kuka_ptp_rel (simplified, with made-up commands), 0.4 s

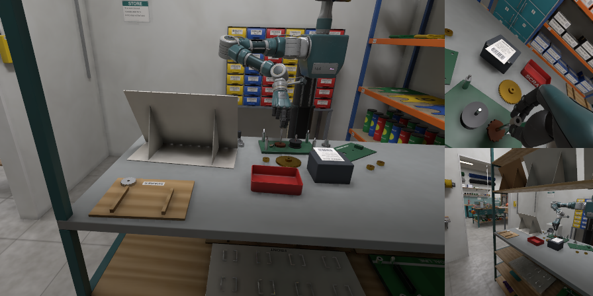R joints 97 80 -117 126 -137 53 -113, 467 -283 116, 0 -1 -100, 100 -6 0, 9, tips 15 34 125, 24 57 126, 6 58 125, -10 41 57, -22 41 52. Torso joints 758. Base. Camera 1528 -601 455, -92 5 -39, 5 100 2

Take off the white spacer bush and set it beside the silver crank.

PTP_REL {A1 0.83, A2 4.45, A3 0.82, A4 1.02, A5 2.38, A6 -0.57, A7 -5.00}
GRIP(0.0)
SET_ring({ring_x -0.4, ring_y 1.1, ring_z -1.1})
